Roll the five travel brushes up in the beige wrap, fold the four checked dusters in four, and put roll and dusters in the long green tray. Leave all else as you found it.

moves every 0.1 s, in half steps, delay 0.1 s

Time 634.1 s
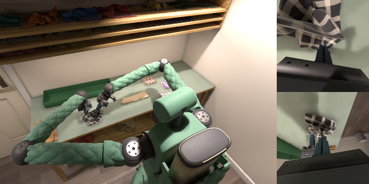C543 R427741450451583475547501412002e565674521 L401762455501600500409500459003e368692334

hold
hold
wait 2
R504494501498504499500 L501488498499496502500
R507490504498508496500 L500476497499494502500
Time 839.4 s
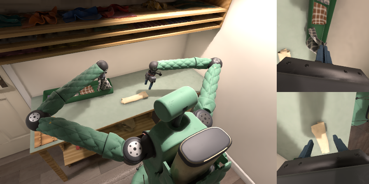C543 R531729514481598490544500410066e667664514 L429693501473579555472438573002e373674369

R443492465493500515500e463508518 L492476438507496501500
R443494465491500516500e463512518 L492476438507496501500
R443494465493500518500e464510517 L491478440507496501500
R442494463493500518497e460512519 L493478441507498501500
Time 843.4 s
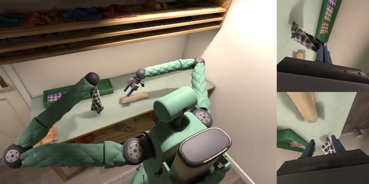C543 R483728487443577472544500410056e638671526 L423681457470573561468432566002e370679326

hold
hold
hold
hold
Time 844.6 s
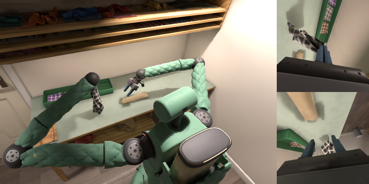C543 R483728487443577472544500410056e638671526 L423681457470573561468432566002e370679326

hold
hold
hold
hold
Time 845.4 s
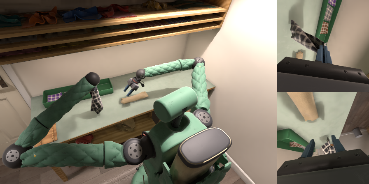C543 R483728487443577472544500410056e638671526 L423681457470573561468432566002e370679326

hold
hold
hold
hold
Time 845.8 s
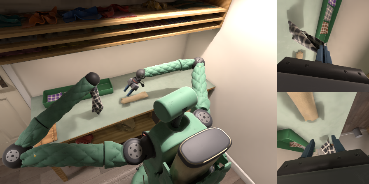C543 R483728487443577472544500410056e638671526 L423681457470573561468432566002e370679326

hold
hold
hold
hold
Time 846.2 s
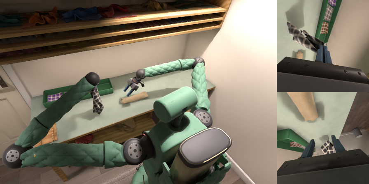C543 R483728487443577472544500410056e638671526 L423681457470573561468432566002e370679326

hold
hold
hold
hold
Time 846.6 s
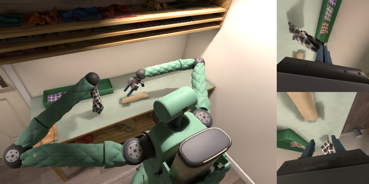C543 R483728487443577472544500410056e638671526 L423681457470573561468432566002e370679326

hold
hold
hold
hold
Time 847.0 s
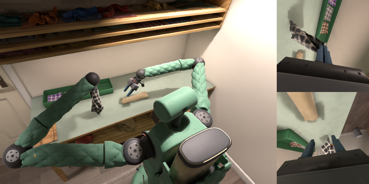C543 R483728487443577472544500410056e638671526 L423681457470573561468432566002e370679326

hold
hold
hold
hold
hold
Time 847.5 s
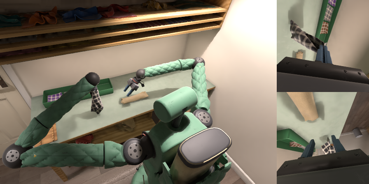C543 R483728487443577472544500410056e638671526 L423681457470573561468432566002e370679326

hold
hold
hold
hold
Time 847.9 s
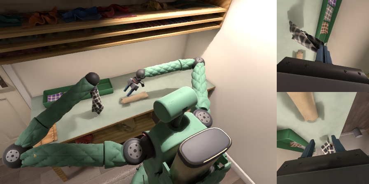C543 R483728487443577472544500410056e638671526 L423681457470573561468432566002e370679326

hold
hold
hold
hold
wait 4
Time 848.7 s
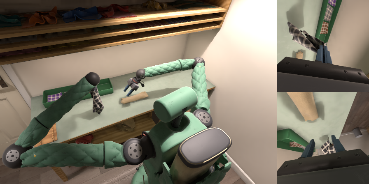C543 R483728487443577472544500410056e638671526 L423681457470573561468432566002e370679326

hold
hold
hold
hold
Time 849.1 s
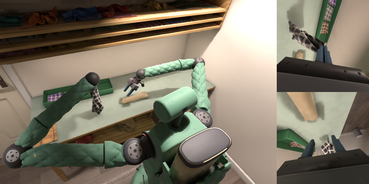C543 R483728487443577472544500410056e638671526 L423681457470573561468432566002e370679326

hold
hold
hold
hold
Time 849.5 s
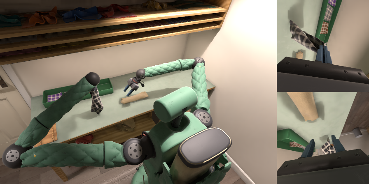C543 R483728487443577472544500410056e638671526 L423681457470573561468432566002e370679326

hold
hold
hold
hold
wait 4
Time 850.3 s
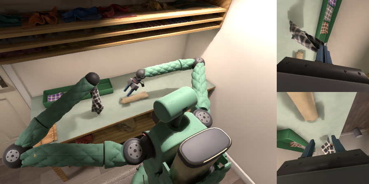C543 R483728487443577472544500410056e638671526 L423681457470573561468432566002e370679326

hold
hold
hold
hold
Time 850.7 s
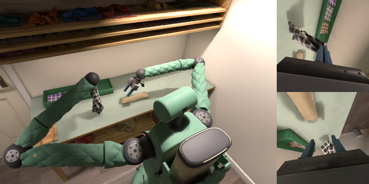C543 R483728487443577472544500410056e638671526 L423681457470573561468432566002e370679326

hold
hold
hold
hold
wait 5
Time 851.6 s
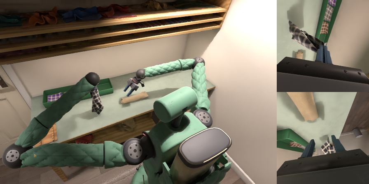C543 R483728487443577472544500410056e638671526 L423681457470573561468432566002e370679326

hold
hold
hold
hold
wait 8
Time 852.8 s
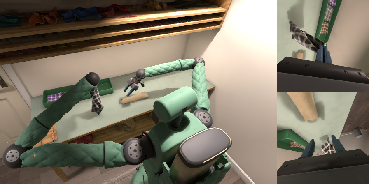C543 R483728487443577472544500410056e638671526 L423681457470573561468432566002e370679326

hold
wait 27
L515496505
L526496512
L533498517
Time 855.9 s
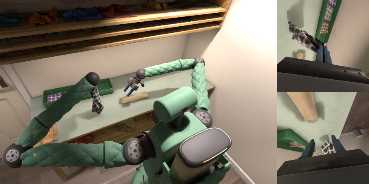C543 R483728487443577472544500410056e638671526 L424681458470573562468432566002e370679327

L535498517
L540498518
L540496518e501482545
L537496518e502480541
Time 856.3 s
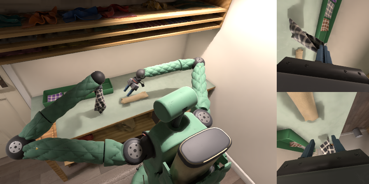C543 R484728487443577472544500410056e638671526 L431681462470573561468432566002e370676336

L534496516
L531498513
L525502511
L522506511498500499500
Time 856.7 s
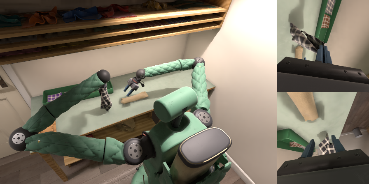C543 R484728487443577472544500410056e638671526 L438682465470573561468432566002e371672343

L521510510
L518512507
L512516505500500500500
R500498497503500497500 L506520502498500499500
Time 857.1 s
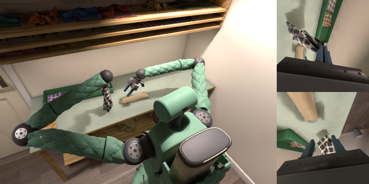C543 R483728487443577472544500410056e638670526 L442684468470574561468432566002e371671348

R498500496504500495497 L500522497496500499500
R494500495504500493500 L491526492496500499500
R490502494504500493500 L487530491497500497500
R485504490505500491497 L481532489497500497500
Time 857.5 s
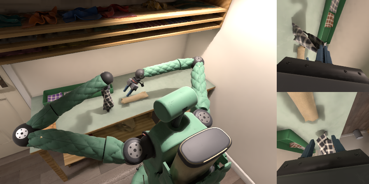C543 R483728487445579473544500410055e635668526 L441690467471576559467435568002e371674348

R485504490505500491497 L479534487496500499500
R484504489504500493500 L478536486496500499500
R484504489504500493500e455484501 L480534486497500497500e499520473
R481506489505500491500 L478530486495500496500
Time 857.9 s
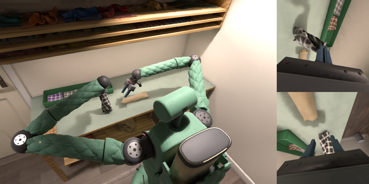C543 R478729485450583476544500410050e627665526 L436698465473578556467437570002e369679342

R479504487506500490497 L476528485495500493500
R478506486506500487500 L475530484495500493500
R476508485506500487500 L473532485495500493500
R473510482506500490500 L470532482497500492500
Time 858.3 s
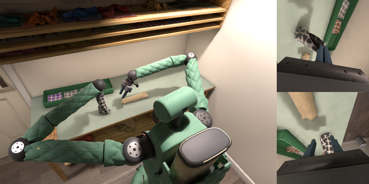C543 R473731482458588479544500410047e616659525 L430706462476581554464441572002e369683334

R473510482506500490496e436482492 L470528482497500492500
R472510481506500490500 L469528481495500493500
R472508481506500490500 L469528481495500493500
R473510482506500487500 L469528481495500493500
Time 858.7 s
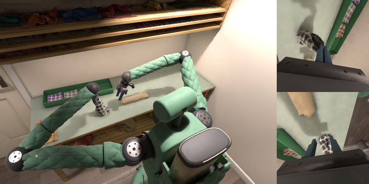C543 R466734478466592483544500410043e603654523 L423713458481584551461446574002e369688325

R472510484506502490500 L467528483495500493500
R472510481506500490500 L466528481495500493500
R472510481505500491496e432494484 L464528480495500493500
R469512481505500491500 L463528479495500493500
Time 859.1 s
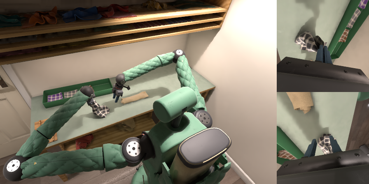C543 R460737475474596487544500410043e590651521 L415721455486587548458451576002e370693316

R469512481505500491495 L463528479497500492500
R469512481505500491500 L463530479497502492500
R470512482505500491500 L464528480495502493500
R472510484505500491500e438502481 L466524481495500493500
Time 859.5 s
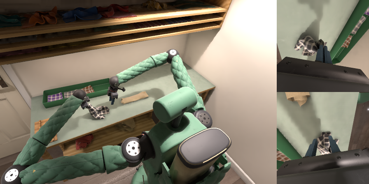C543 R452740471481598491544500410038e576650517 L406728450491589545456456578002e372696307

R476510485505500491500e440500478 L470522482495500493500
R480508486505500491500 L473520482495500493500
R485506490505500491497 L478516486497500495500
R492500493 L490506494
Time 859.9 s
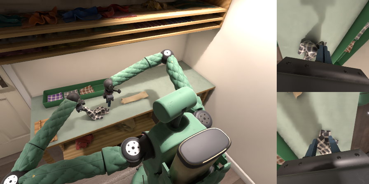C543 R446743467489599494544500410038e565649512 L398734446496591542454461580002e374698301

L500500497498500499500
R503496500
hold
hold
